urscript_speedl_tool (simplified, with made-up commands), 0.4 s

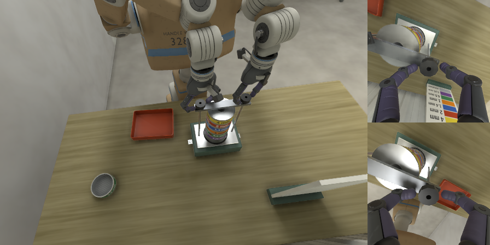R 29 469 332, 0 100 0, -87 0 -49, 43, tips 0 -30 130, 0 30 131. L 183 454 350, 0 100 0, 87 0 49, 42, tips 0 29 146, 0 -29 146. Base. Camera 774, -5 87 50, 100 6 0

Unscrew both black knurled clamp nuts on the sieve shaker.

right: speedl(in_tool([0.000, -0.001, 0.000, 0.01, 0.00, 2.12]), a=5)
right: rq_move(168)
right: set_thumb([0.000, 0.000, 0.000])
right: set_index([0.000, 0.000, 0.000])
left: speedl(in_tool([-0.001, 0.001, 0.002, -0.01, 0.00, 2.12]), a=5)
left: rq_move(170)
left: set_thumb([0.000, 0.000, 0.000])
left: set_index([0.000, 0.000, 0.000])
set_base([0.000, 0.000, 0.000])
